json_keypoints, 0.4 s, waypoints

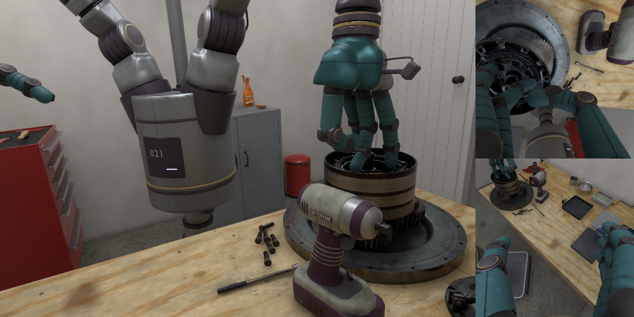R 644 -20 1242, 4 80 -60, 100 -3 3, 202, tips 0 -119 232, 37 116 235, 0 116 235, -37 116 235. L 370 585 1058, 14 -8 -99, 85 -51 16, 0, tips 0 -35 181, 37 -132 227, 0 -55 235, -37 -133 227. Camera 998 627 1265, -88 -37 -29, -37 93 -8
{"right": {"points": [639.3, -115.8, 1313.6, 533.5, -16.3, 1238.7, 755.0, -22.9, 1245.3], "thumb": [0.0, -119.0, 232.1], "index": [36.8, 116.3, 234.7], "middle": [0.0, 116.3, 234.7], "ring": [-36.8, 116.3, 234.7]}, "left": {"points": [352.7, 594.6, 1176.3, 378.4, 579.9, 1059.6, 361.5, 590.0, 1056.3], "thumb": [0.0, -34.5, 180.7], "index": [36.8, -132.3, 227.4], "middle": [0.0, -55.2, 235.4], "ring": [-36.8, -133.2, 227.2]}}

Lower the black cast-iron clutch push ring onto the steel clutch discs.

{"right": {"points": [639.2, -116.1, 1313.4, 533.5, -16.5, 1238.5, 755.0, -23.1, 1245.3]}, "left": {"points": [351.7, 594.7, 1174.6, 380.2, 578.5, 1058.5, 359.1, 591.1, 1054.3], "thumb": [0.0, -34.2, 181.4], "index": [36.9, -134.3, 226.7], "middle": [0.0, -66.8, 235.9], "ring": [-36.9, -133.8, 227.1]}}
